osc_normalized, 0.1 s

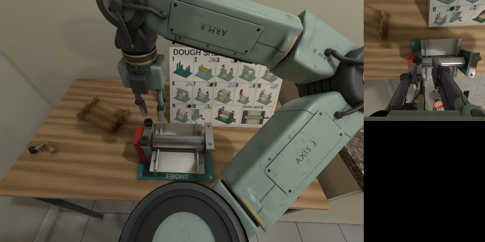R 510 89 1027, 0 0 -100, -6 -100 0, 35. Base. Head 2 52. Camera 231 2 1340, 62 2 -79, 3 -100 0

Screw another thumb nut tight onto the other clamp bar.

[-0.012, -0.110, 0.019, -0.010, 0.013, 0.115, 0.24, 0.000, 0.000, 0.000, 0.000, 0.000]
